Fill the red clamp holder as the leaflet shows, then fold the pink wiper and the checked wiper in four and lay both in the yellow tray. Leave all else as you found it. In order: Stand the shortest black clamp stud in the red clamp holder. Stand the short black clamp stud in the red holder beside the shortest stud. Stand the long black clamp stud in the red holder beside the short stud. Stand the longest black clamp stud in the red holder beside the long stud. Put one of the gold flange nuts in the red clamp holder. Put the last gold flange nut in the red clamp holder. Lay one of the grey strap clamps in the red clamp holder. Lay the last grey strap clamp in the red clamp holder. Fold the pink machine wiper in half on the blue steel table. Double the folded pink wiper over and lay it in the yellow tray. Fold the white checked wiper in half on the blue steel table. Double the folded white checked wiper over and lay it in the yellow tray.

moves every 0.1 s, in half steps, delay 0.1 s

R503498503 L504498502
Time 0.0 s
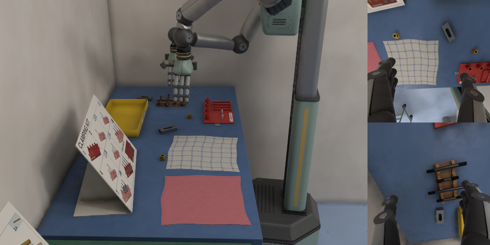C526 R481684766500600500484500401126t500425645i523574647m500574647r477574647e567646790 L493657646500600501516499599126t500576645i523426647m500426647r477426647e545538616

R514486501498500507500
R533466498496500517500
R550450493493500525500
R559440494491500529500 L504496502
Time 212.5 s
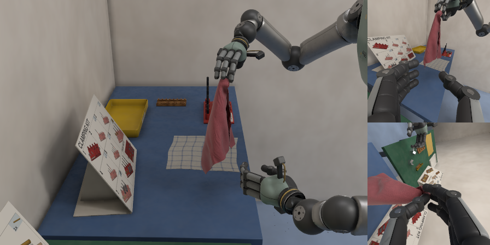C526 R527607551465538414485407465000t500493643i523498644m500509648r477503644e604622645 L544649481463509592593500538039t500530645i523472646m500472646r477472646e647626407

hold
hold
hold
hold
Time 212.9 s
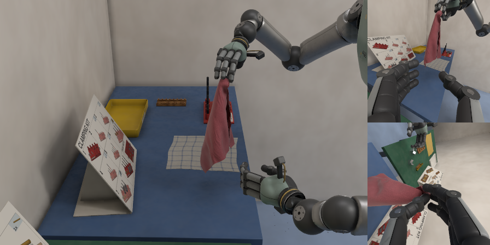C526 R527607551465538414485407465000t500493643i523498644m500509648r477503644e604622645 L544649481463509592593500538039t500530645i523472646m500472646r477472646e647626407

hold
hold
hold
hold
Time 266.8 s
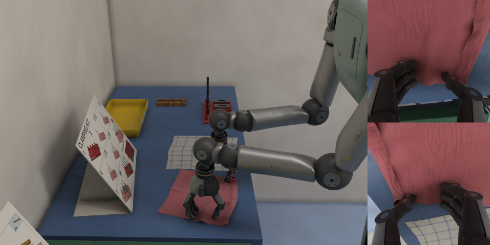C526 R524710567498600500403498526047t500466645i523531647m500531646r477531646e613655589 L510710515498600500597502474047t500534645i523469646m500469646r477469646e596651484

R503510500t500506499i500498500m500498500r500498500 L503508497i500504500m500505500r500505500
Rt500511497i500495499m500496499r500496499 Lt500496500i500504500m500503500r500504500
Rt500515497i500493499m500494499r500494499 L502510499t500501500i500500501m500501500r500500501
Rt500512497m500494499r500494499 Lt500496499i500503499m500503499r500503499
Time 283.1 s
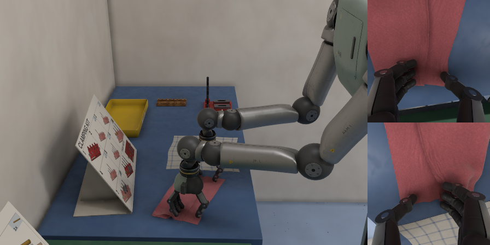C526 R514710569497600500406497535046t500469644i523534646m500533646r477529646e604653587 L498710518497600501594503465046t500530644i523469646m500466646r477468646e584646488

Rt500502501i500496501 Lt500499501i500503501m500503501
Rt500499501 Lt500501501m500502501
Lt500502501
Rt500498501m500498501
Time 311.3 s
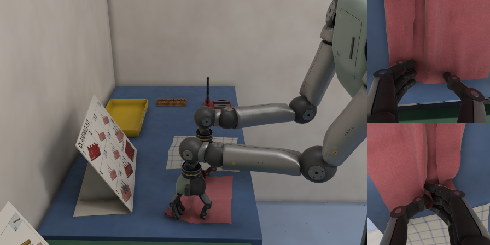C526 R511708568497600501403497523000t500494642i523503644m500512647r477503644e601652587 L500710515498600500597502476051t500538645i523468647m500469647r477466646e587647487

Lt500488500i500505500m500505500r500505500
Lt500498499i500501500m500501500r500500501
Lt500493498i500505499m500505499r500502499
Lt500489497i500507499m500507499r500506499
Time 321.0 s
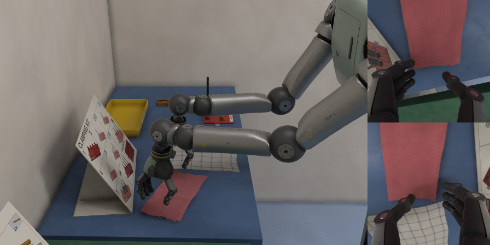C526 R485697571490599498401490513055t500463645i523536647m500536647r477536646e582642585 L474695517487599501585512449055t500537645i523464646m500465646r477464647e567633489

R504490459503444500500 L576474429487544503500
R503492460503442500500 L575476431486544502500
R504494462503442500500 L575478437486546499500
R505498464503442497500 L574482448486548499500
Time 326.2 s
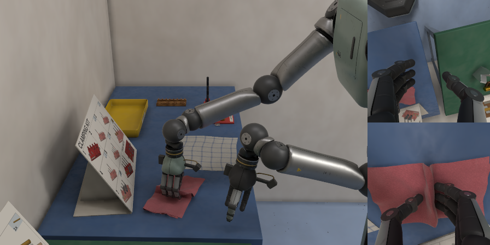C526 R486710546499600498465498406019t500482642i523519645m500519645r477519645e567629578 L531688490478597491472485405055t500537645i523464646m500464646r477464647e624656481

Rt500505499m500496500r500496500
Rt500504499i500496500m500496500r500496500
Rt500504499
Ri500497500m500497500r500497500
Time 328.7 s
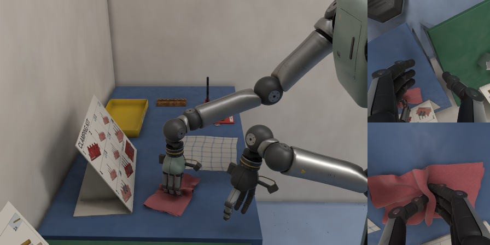C526 R486709546499600498465497406001t500492642i523506644m500511646r477507644e568630579 L530688490471595492451478416055t500537645i523464646m500464646r477464647e627657477

R503472500i500499500 L504498502492528507500
R503472500 L503500500491528508500
R503474500i500498500m500493498 L503500500491526508500
R503482500r500498500 L503500500494518505500
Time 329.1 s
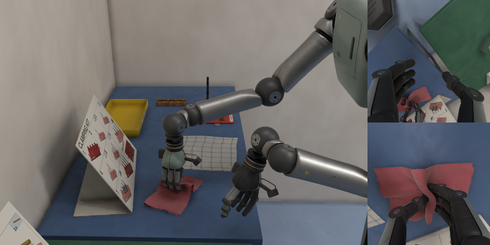C526 R486704546499600498465497406001t500492642i523506645m500511646r477506645e569631578 L530688490464593494436470430055t500537645i523464646m500464646r477464647e628656469

R501492502t500506497 L501500502498508501500
Rt500507497r500497499
Rm500492497 L501498502
Ri500499499
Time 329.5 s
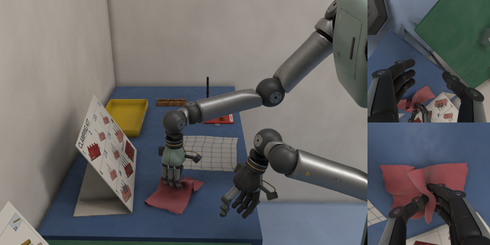C526 R486702546499600498465497406001t500492642i523505645m500511646r477506645e570631578 L530688490461592495430467436055t500537645i523464646m500464646r477464647e628656466

hold
R501490502500504500500t500506498i500499500m500493498r500499500
R494468502497516503500t500505498i500500501
R489448502494526505500t500504499i500501501m500494498
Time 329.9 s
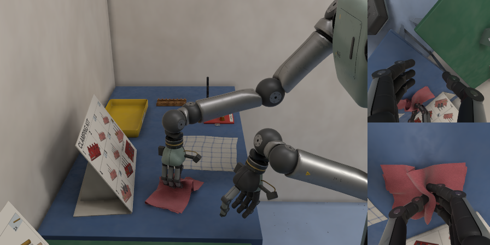C526 R486701546499600498464498407001t500492642i523504644m500511647r477505645e570631578 L530688490462592495431467436055t500537645i523464646m500464646r477464647e628656466

R484436503494532508500m500493498r500499500
R483432505494534508500
R483430505491536508500
R484432506490534506500i500499500
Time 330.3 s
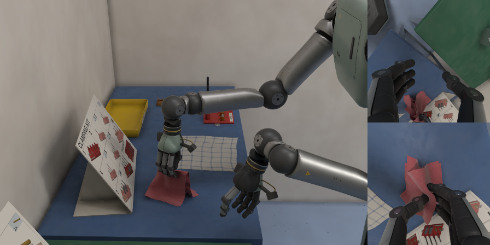C526 R482688547493600494444491418001t500492643i523505645m500511647r477506645e572633576 L530688490462592495431467436055t500537645i523464646m500464646r477464647e628656466

R488436513492534507500
R491442524492536507500
R499452535492534507500
R506460553494532505500
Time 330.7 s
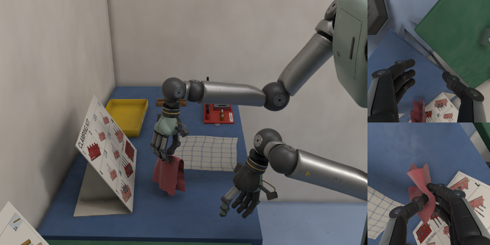C526 R479674549486598490425482436001t500492643i523505645m500511647r477505645e573634575 L530688490462592495431467436055t500537645i523464646m500464646r477464647e628656466

R517474571495530504500
R523484587497532503500
R529490597498532504500
R532492600498530504500
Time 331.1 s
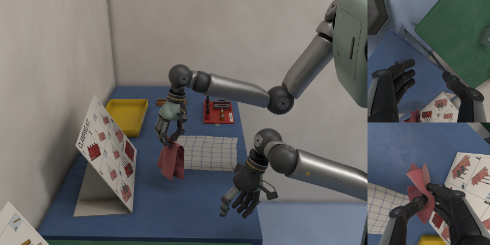C526 R481668564480597490413477457001t500492643i523505645m500511647r477505645e579639578 L530688490462592495431467436055t500537645i523464646m500464646r477464647e628656466

R533494601500530503500
R530492598501530504500
R531492603501532504500
R532492600500532503500
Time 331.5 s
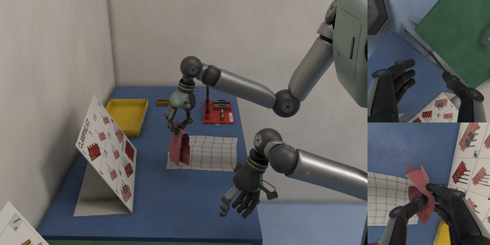C526 R487667586475597494406474479001t500492643i523505645m500511647r477505645e586644584 L530688490462592495431467436055t500537645i523464646m500464646r477464647e628656466

R529494591500528503500
R524494580501524504500
R519494561501520504500
R513496539500512503500
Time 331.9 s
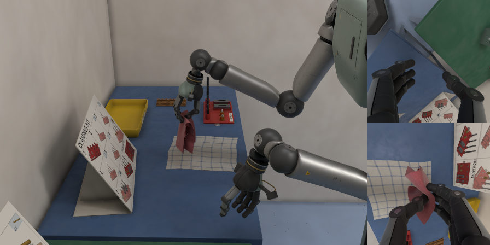C526 R493666606471596500404471499001t500492643i523504645m500511647r477505645e591647590 L530688490462592494431467436055t500537645i523464646m500464646r477464647e628656466

R507496517500506500500
hold
hold
hold
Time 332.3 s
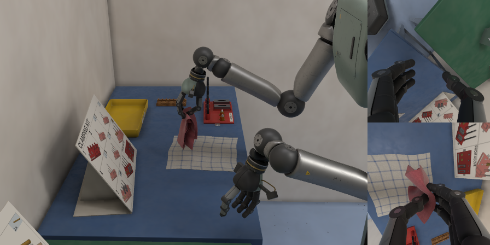C526 R495665612471596501405471506001t500492643i523504645m500511647r477505645e592648592 L530688490462592494431467436055t500537645i523464646m500464646r477464647e628656466

hold
hold
R502500499
hold
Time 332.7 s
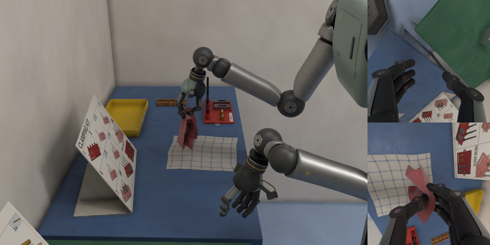C526 R495665612471596501405471505001t500492643i523504645m500511647r477505645e592648592 L530688490461592494431467436055t500537645i523464646m500464646r477464647e628656466

hold
R502498499
hold
hold
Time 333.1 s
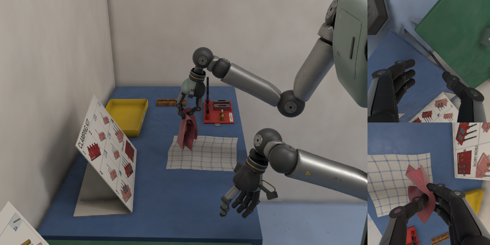C526 R495666612471596501405471505001t500492643i523504645m500511647r477505645e592648592 L530688490462592494431467436055t500537645i523464646m500464646r477464647e628656466

hold
hold
hold
hold
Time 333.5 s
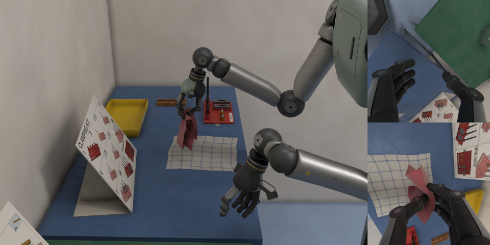C526 R495665612471596501405471505001t500492643i523504645m500511647r477505645e592648592 L530688490462592494431467436055t500537645i523464646m500464646r477464647e628656466

hold
hold
hold
hold
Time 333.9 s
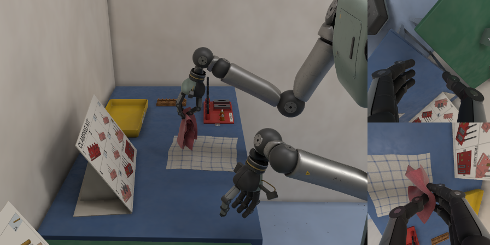C526 R495665612471596501405471505001t500492643i523504645m500511647r477505645e592648592 L530688490462592494431467436055t500537645i523464646m500464646r477464647e628656466

hold
B503497500
B508490500
B515482501
B522474502
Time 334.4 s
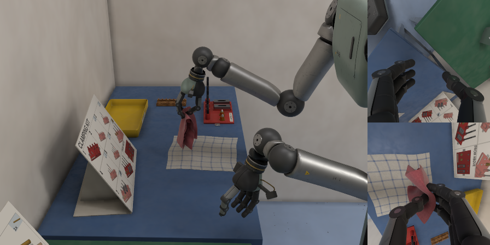C526 R494665612470596502405470505001t500492643i523504645m500511647r477505645e590648594 L530688491461592495431467436055t500537645i523464646m500464646r477464647e626656468

B529467502
B534461502
B538456502
B540453502
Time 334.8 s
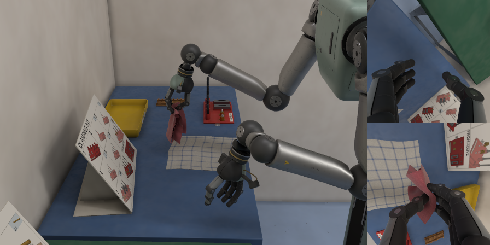C526 R481666627471596501405471505001t500492643i523504645m500511647r477505645e578648608 L518688506461592494431467436055t500537645i523464646m500464646r477464647e615656482

B542450502
B543450503
B543450503
B541452502
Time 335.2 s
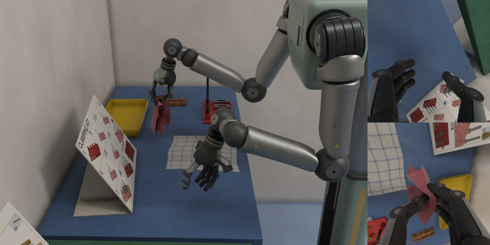C526 R463665648471596501405471504001t500492643i523504645m500511647r477505645e561648630 L501688527462592494431467435055t500537645i523464646m500464646r477464647e599656504

B539455502
B535459502
B529465502
B524472502
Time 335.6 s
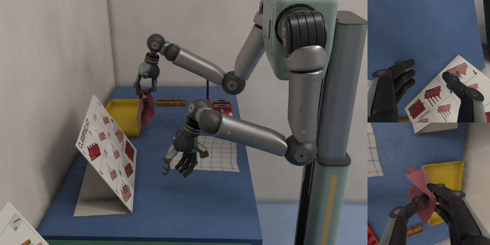C526 R446666668471596501404471503001t500492643i523504645m500511647r477505645e544648650 L484688547462592493432467435055t500537645i523464646m500464646r477464647e583656524

B518479501
B511487500
hold
hold
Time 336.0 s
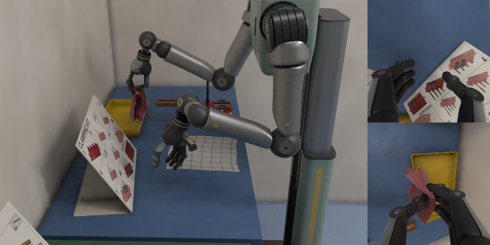C526 R438666677471596500404471503001t500492643i523504645m500511647r477505645e536648660 L476688557462592493432467434055t500537645i523464646m500464646r477464647e575656534

hold
hold
hold
hold
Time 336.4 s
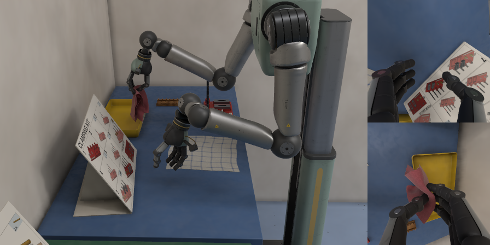C526 R439665676470596501405470503001t500492643i523504645m500511647r477505645e536648659 L477688556461592494432467434055t500537645i523464646m500464646r477464647e575656534

hold
hold
hold
hold
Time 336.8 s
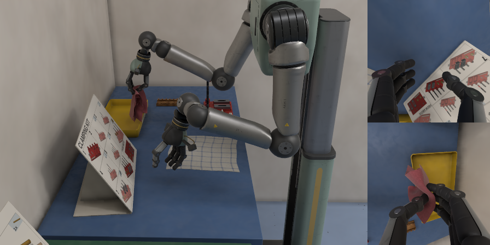C526 R438666677471596501404471503001t500492643i523504645m500511647r477505645e536648660 L477688556462592494432467434055t500537645i523464646m500464646r477464647e575656534

hold
hold
hold
hold
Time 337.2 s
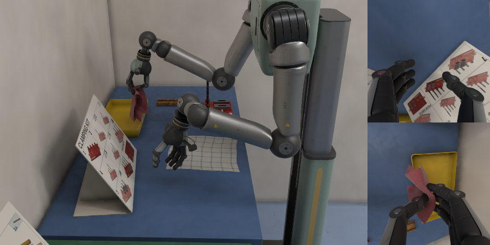C526 R438666677471596501404471503001t500492643i523504645m500511647r477505645e536648660 L477688556462592494432467434055t500537645i523464646m500464646r477464647e575656534

hold
hold
hold
hold
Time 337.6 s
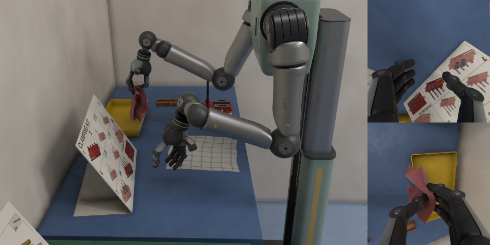C526 R438665677471596501404471503001t500492643i523504645m500511647r477505645e536648660 L477688556462592494432467434055t500537645i523464646m500464646r477464647e575656534

hold
hold
hold
hold
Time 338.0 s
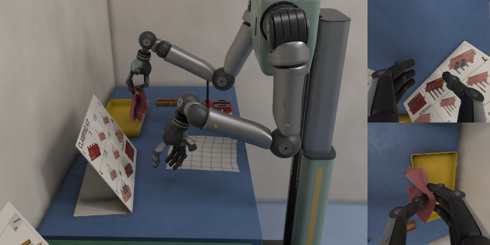C526 R438665677471596501404471503001t500492643i523504645m500511647r477505645e536648660 L477688556462592494432467434055t500537645i523464646m500464646r477464647e575656534

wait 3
R493522501
R484546500
R479558500
R477560501500500497500
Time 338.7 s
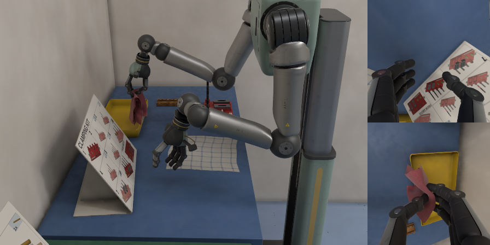C526 R436671677471596501404471503001t500492643i523504645m500511647r477505645e536648661 L477688556462592494432467434055t500537645i523464646m500464646r477464647e575656534

R469560501
R457556500500500497500
R449556502499500496500
R444554503500500494500
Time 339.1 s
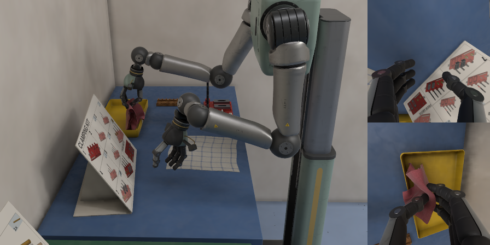C526 R429684677473596501404473503001t500492643i523504645m500511647r477505645e532646664 L477688556462592494432467434055t500537645i523464646m500464646r477464647e575656534

R442552500500500494500
R443548502499500493500
R448540501
R453532501500500497500
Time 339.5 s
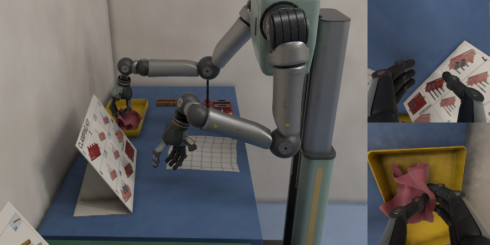C526 R416697677479598501402479503001t500492643i523504645m500511647r477505645e518636668 L477688556462592494432467434055t500537645i523464646m500464646r477464647e575656534

R460526500
R469518501
R486510499
hold
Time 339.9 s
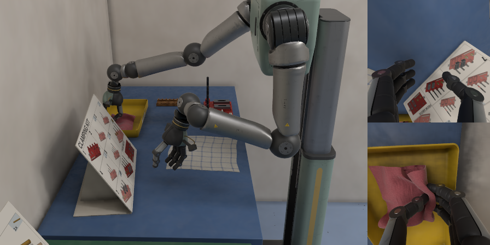C526 R406703678481598501402481503001t500492643i523504645m500511647r477505645e505622669 L477688556462592494432467434055t500537645i523464646m500464646r477464647e575656534

hold
hold
hold
hold
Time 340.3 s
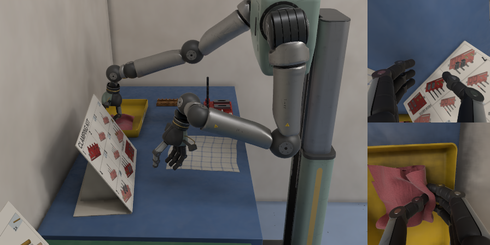C526 R405704678481598501402481503001t500492643i523504645m500511647r477505645e504621669 L477688556462592494432467434055t500537645i523464646m500464646r477464647e575656534

hold
R504496499
hold
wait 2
R503496500t500504499m500494498
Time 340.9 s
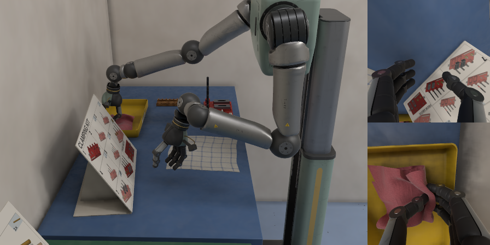C526 R406704678481598501402481503001t500492643i523504645m500511647r477505645e504621669 L477688556462592494432467434055t500537645i523464646m500464646r477464647e575656534

R501494502t500499500i500505501m500498499r500504501
R500492500500502503500t500490501i500512501m500506499r500512501
R500494500t500484501i500516501m500512499r500516501
R502496499t500485501i500514501m500512500r500514501
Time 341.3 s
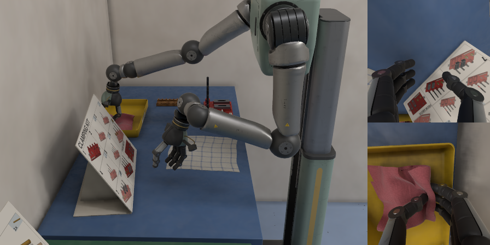C526 R405703678480598501402480504007t500488644i523511646m500512646r477511646e504621669 L477688556462592494432467434055t500537645i523464646m500464646r477464647e575656534

R498490501
R493486501500500506500i500505500
R487478501502500511500
R490468501502500511500
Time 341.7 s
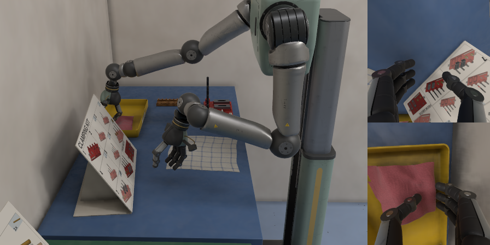C526 R403701678477597501403477504029t500476645i523522647m500522647r477522647e504621669 L477688556462592494432467434055t500537645i523464646m500464646r477464647e575656534

R497458500501500507500t500498500i500502500m500502500r500502500
R513452502t500495500i500505500m500505500r500505500
R528450505500500497500t500492500i500508500m500508500r500509500
R546456510500500494500t500491500i500509500m500509500r500509500
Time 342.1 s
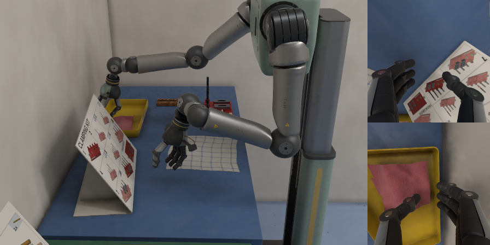C526 R403692679473596502404473504035t500473645i523526647m500525647r477525647e509627669 L477688556462592494432467434055t500537645i523464646m500464646r477464647e575656534

R557462517501500492500i500506500
R555470518501500492500
R543478516499500493500
R524488509
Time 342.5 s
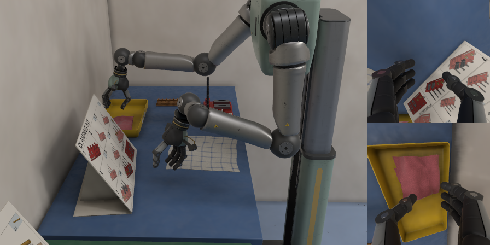C526 R414685682478597502403478504049t500466645i523533647m500533647r477533647e516635669 L477688556462592494432467434055t500537645i523464646m500464646r477464647e575656534

hold
R502498499
hold
L503498500503496500500t500498500i500502500m500502500r500502500
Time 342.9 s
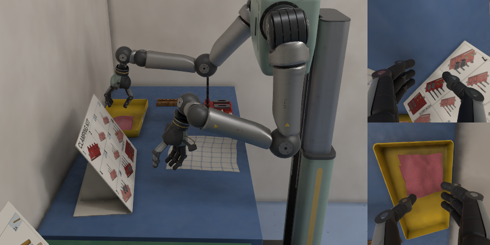C526 R416684683479598501402479504050t500465645i523533647m500533647r477533647e518636669 L477688556462592494432467434055t500537645i523464646m500464646r477464647e575656534

R509494495501500502500 L503496503510478499500i500501500m500501500r500501500
R515492490501500504500 L502492506520458498500t500494499i500503500m500503500r500504499
R518492487 L501490504523448499500t500498500m500502500r500502500
R518492487501500504500 L502492506521448497500t500496500m500503500r500503500
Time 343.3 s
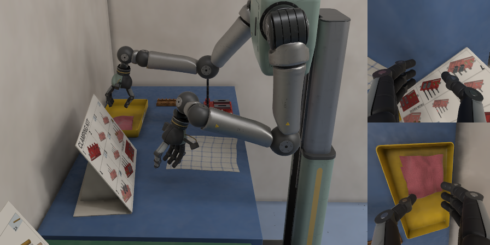C526 R418683681477597502403477504050t500465645i523533647m500533647r477533647e520637669 L477687557464593495448475418050t500534645i523466646m500466646r477466647e576656538

R517494486501500504500 L502492506523448496500t500501500m500501500r500501500
R517494486501500504500 L501492504523446496500
R516492488 L501492504521446497500r500499500
R516492488500498503500 L502492506520448496500r500499500
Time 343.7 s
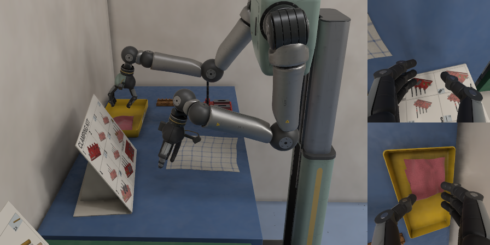C526 R421682679474597503403474503050t500465645i523533647m500533647r477533647e524641667 L477686558468595498484492402049t500534645i523467646m500468646r477468647e576656546

R517492486501498504500 L502492506519448494500
R518492487501500504500 L502490506517446495500
R518492487501500504500 L501492504517446495500
R518492487501500504500 L500494506517446495500
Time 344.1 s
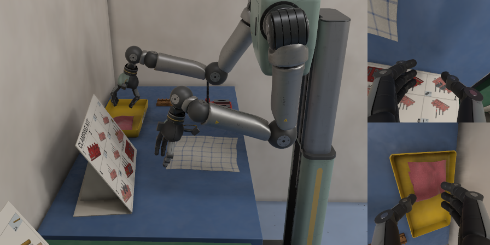C526 R424681676472596503404472503050t500465645i523533647m500533647r477533647e528644666 L477684560472596499525506403049t500535645i523467646m500468646r477467647e576656549

R519494486500500506500 L500496506517446495500
R519494486500500506500 L498496507517446495500
R521494484500498506500 L499498508516444494500
R521492482500498506500 L499500508514446495500
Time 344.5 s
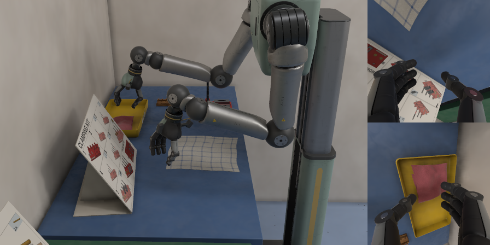C526 R428679673468595503405468502050t500465645i523533647m500533647r477533647e534647664 L476683561476597502562517423049t500535645i523467646m500468646r477467647e574656551

R523494480500500506500 L498502510514446495500
R524494482500500506500 L498504510513444494500
R522496483500500506500 L497504508513444494500
R522496483500500506500 L497502508513446494500
